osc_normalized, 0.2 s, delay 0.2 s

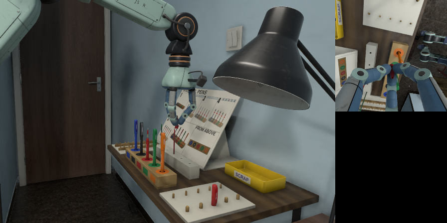R 485 -154 191, 0 2 -100, -87 50 1, 4, tips 0 -9 146, 9 6 146, -8 6 146. Base. Camera 31 -698 309, 60 79 -13, 79 -61 2

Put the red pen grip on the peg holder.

[0.003, -0.184, -0.253, -0.003, -0.003, -0.082, 1.00, 0.000, 0.000, 0.000, 0.000, 0.000, 0.000, 0.000, 0.000, 0.000, 0.000, 0.000, 0.000]
